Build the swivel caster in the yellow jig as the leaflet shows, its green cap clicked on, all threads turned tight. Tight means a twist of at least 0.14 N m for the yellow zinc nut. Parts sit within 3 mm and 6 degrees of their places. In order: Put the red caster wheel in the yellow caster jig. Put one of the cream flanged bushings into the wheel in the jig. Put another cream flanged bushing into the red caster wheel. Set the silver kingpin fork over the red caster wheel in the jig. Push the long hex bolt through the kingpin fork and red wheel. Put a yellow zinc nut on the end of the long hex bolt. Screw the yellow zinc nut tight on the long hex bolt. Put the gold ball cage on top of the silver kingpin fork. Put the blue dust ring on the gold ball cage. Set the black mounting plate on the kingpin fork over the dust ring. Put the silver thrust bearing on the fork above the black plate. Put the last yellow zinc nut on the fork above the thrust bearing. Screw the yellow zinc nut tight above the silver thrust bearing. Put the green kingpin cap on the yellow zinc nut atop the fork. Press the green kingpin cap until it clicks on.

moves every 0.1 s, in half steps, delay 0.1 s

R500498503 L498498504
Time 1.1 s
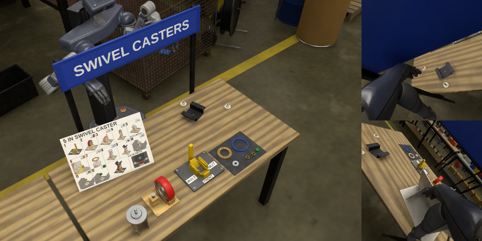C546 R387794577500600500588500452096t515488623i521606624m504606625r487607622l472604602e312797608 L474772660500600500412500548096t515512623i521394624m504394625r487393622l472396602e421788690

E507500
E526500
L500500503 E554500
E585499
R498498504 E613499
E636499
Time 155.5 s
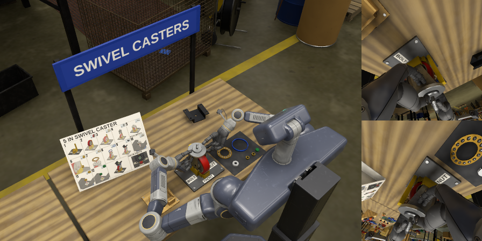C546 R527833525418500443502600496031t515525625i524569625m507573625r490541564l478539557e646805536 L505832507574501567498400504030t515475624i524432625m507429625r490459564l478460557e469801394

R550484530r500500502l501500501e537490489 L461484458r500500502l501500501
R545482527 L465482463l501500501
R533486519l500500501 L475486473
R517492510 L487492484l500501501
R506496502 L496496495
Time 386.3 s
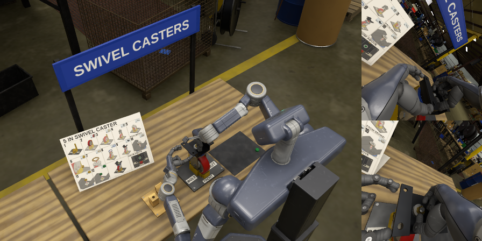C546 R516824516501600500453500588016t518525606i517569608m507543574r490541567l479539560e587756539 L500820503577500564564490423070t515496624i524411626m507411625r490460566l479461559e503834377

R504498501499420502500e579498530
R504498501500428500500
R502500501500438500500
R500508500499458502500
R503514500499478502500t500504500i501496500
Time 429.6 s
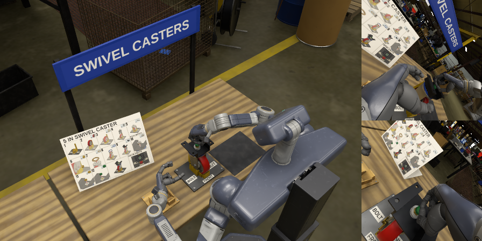C546 R516821517500600500415500552000t517540605i520550606m507544565r490541558l479541553e600799542 L489813472577500564564490424069t515496625i524411626m507411625r490460566l479461559e503809351

R507484497t502509495i501493494m500500501r500500501l501499501
Rt501497499i499508499m500500505r500500504l500500503
Rt500486501i498516501m500500506r500499504l500499504
Rt499484502i497517502m500500506r499500507l500499503
Rt499488502i497512502m500500506l500499502
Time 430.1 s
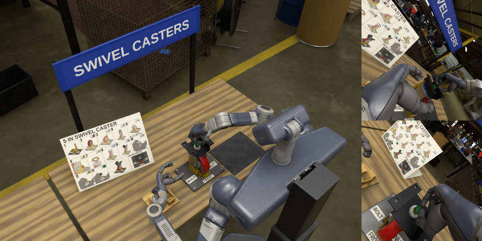C546 R516819516500600500415500552008t517530606i518563607m507543570r490540562l478540556e600798542 L489813472577500564564490424069t515496625i524411626m507411625r490460566l479461559e503808350

Rt500495500l500500502
Rl500500502
R503500500i500501500
R503510500e504500501
R503518500l501500501
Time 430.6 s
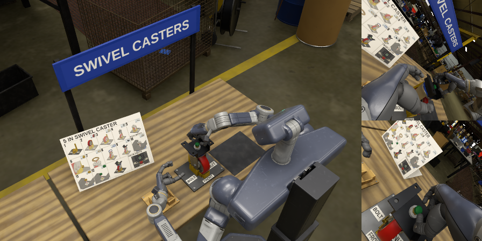C546 R516820516501600500415500552016t517525606i517569608m507543574r490541566l478540558e600798542 L489813472577500564564490424069t515496625i524411626m507411625r490460566l479461559e503808350

R503520500
R503518500
R503510500l500499501
hold
hold
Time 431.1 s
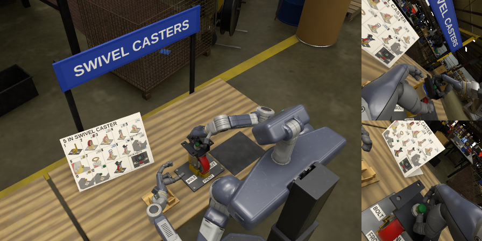C546 R516823516500600500415500552016t517525606i517569608m507543574r490541566l478539560e601800542 L489813472577500564564490424069t515496625i524411626m507411625r490460566l479461559e504808350

Rt500505500i500495500
hold
Ri501495500
Ri501495500
Rt500497500i501495500
Rt500498500i500498499
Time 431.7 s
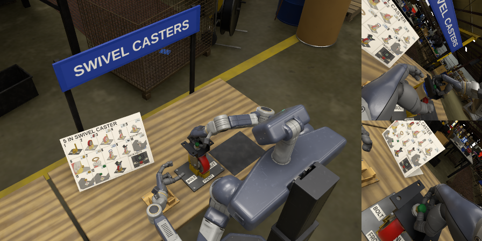C546 R516823516500600500415500552010t517529606i518563609m507543574r490541566l478539560e601800542 L489813472577500564564490424069t515496625i524411626m507411625r490460566l479461559e503808350

Rt500500499m500500498r500500498l501501498
Rt500501499m500500497r500500497
R504498498t500502499i500497499m500500497l501500497
R503496500m500500497r500500497l500500498
R503492500
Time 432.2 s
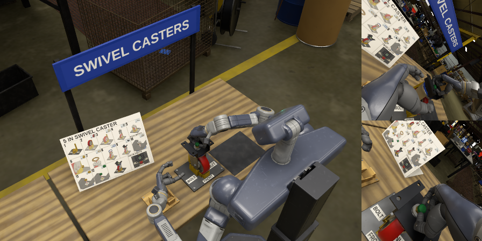C546 R516823516501600500415501552009t517529606i518563608m507543571r490541563l479539557e601800542 L489813472577500564564490424069t515496625i524411626m507411625r490460566l479461559e504808350

R503490500t500501500
R503490500m500500499
hold
Rt500502500
hold
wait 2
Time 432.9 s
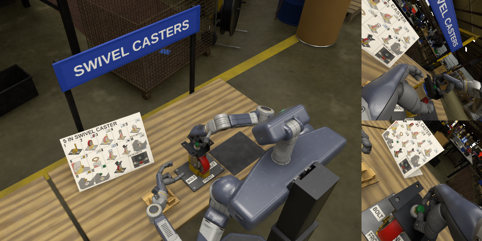C546 R516822516500600500415500552008t517530606i518562608m507543569r490541562l478539556e601799542 L489813472577500564564490424069t515496625i524411626m507411625r490460566l479461559e504808350

R503500500
Rt500500499i500499500
Rt500499500i500501500
Rt500497500i500502500
Rt500496501i500504500
Rt499495500i499505500
Ri499506500m500500502r500500502l500500502
Rm500500504
Rt500499500r500500502
